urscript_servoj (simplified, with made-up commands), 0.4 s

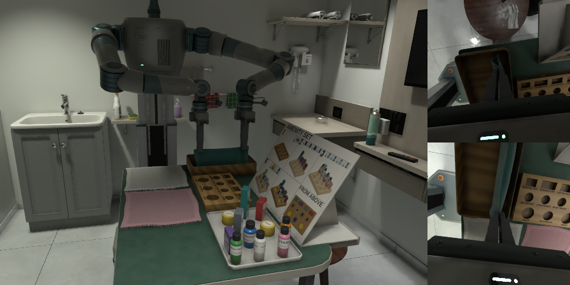R joints 69 -5 -96 87 67 -85 2, 479 171 123, 3 0 -100, 100 4 3, 4. L joints 60 65 -86 118 -114 75 -32, 470 370 123, 2 0 -100, 100 4 2, 4. Torso joints 885. Base. Camera 1737 -34 525, -94 20 -28, 20 98 2
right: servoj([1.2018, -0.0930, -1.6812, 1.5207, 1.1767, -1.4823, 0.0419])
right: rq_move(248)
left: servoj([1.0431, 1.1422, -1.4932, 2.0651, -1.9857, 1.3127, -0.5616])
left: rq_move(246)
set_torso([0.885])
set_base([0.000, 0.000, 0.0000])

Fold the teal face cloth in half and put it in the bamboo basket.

right: servoj([1.1690, -0.0951, -1.7300, 1.5837, 1.0852, -1.4754, 0.1346])
right: rq_move(255)
left: servoj([0.9742, 1.1776, -1.5130, 2.1326, -2.1173, 1.2435, -0.4926])
left: rq_move(251)
set_base([0.000, 0.000, 0.0004])
